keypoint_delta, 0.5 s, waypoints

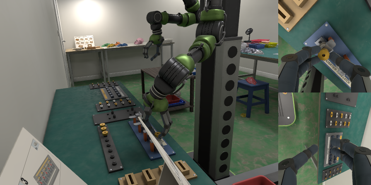R 52 201 1296, -42 88 -22, -78 -48 -40, 26, tips 0 -22 145, 12 21 147, -12 21 147. L 44 379 672, 2 100 -2, -88 3 48, 15, tips 0 17 145, 12 -16 147, -12 -15 146. Base. Camera 450, -2 31 95, 100 6 0

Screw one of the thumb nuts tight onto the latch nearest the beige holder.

R500500500496498498503502501i500500500m500500500 L505499501527500503457501496t500491497i500509497m500505498 B500500500
